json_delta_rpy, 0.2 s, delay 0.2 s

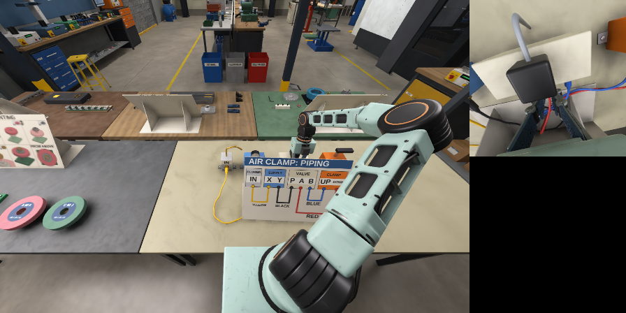R 482 -181 67, -25 0 -97, 0 -100 0, 15. Base. Head 0 49. Camera -3 135 729, 66 0 -75, 0 -100 0

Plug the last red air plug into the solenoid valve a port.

{"arm": {"position": {"x": 10.9, "y": 0.0, "z": -0.1}, "rotation": {"roll": 0.1, "pitch": -1.0, "yaw": 0.0}, "grip": 0.00}}
